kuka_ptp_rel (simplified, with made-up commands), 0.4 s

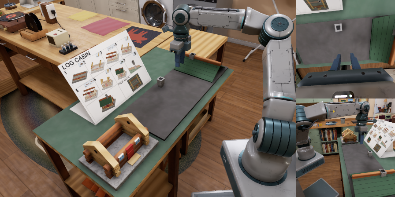R joints -69 -55 -88 90 -54 91 20, 305 -450 174, 0 0 -100, -64 -77 -1, 30. Torso joints 455. Camera 457 456 721, 1 -77 -64, -100 4 -6

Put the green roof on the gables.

PTP_REL {A1 2.16, A2 -3.91, A3 -3.07, A4 -9.41, A5 -4.08, A6 2.25, A7 -11.92}
